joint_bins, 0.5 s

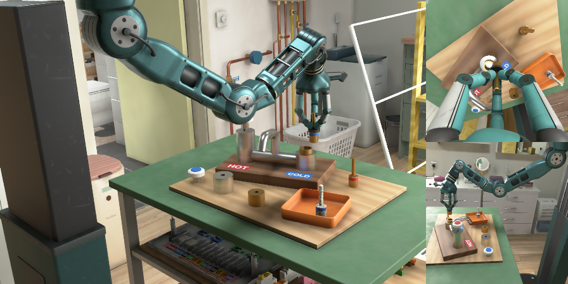R joints 11 48 74 25 -90 145, 649 -59 183, 0 0 -100, -85 -53 0, 4, tips 0 -11 152, 9 5 152, -8 5 152. Torso joints 757. Base. Camera -512 -925 631, 63 70 -32, 73 -68 -6

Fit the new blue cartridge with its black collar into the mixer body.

121 123 128 128 132 125 0 128 128 128 128 128 128 127 127 128 128 128 128 128
